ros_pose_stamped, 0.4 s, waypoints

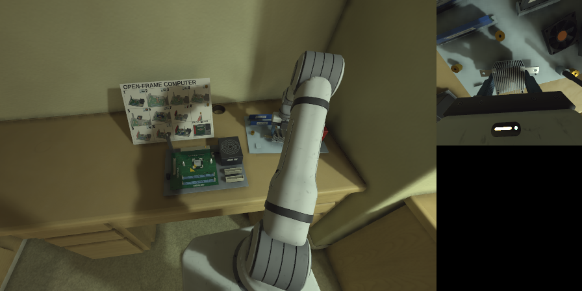R 601 -292 59, -1 0 -100, -38 -92 0, 59. Camera 0 135 778, 63 -12 -77, -19 -98 0
pose: {position: {x: 0.6010, y: -0.2919, z: 0.0591}, orientation: {x: 0.981, y: -0.194, z: -0.003, w: 0.001}}
gripper: {position: 0.0587}

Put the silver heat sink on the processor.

pose: {position: {x: 0.5903, y: -0.2310, z: 0.1141}, orientation: {x: 0.986, y: -0.166, z: -0.003, w: 0.002}}
gripper: {position: 0.0492}
